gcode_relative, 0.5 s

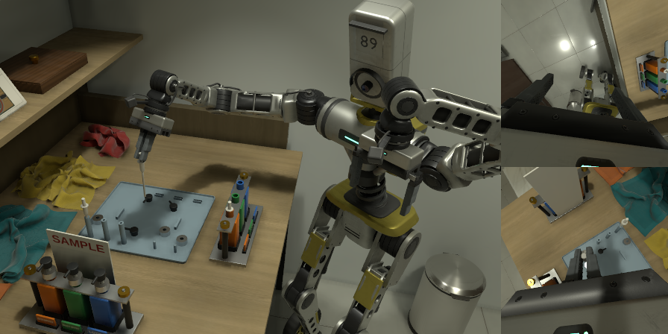R 560 -381 307, 52 14 -84, 27 -96 1, 8. L 370 235 443, 0 0 -100, 0 -100 0, 110. Base. Camera 1058 590 977, -57 -61 -55, -74 67 4

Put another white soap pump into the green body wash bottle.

T1 G91 G1 X-117.0 Y80.6 Z4.6 A-0.2 B0.5 C37.8 S5.8
